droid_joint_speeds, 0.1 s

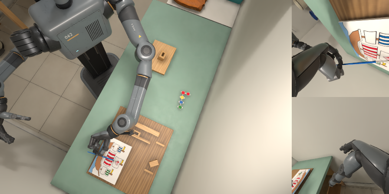R joints -48 6 64 134 -99 52 -140, 283 -505 911, 82 29 -49, 33 -94 -1, 96, tips 17 -13 122, 29 106 123, 6 107 125, -18 107 121. L joints 72 9 -76 51 -28 36 -18, 589 -308 862, 52 -85 -6, 77 44 46, 0, tips 17 -38 107, 24 -50 109, 6 -44 69, -13 -41 61. Torso joints 509. Camera 675 -83 1654, -19 17 -97, 63 78 1

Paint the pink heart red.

[0.00, 0.00, 0.00, 0.00, 0.00, 0.00, 0.00, 0.00, 0.000, 0.000, 0.000, 0.000, 0.000, 0.000, 0.000, 0.000, 0.000, 0.000, 0.000, 0.000, -0.03, 0.00, -0.01, 0.05, -0.02, -0.05, 0.01, 1.00, 0.000, 0.000, 0.000, 0.000, 0.000, 0.000, 0.000, 0.000, 0.000, 0.000, 0.000, 0.000, 0.000]
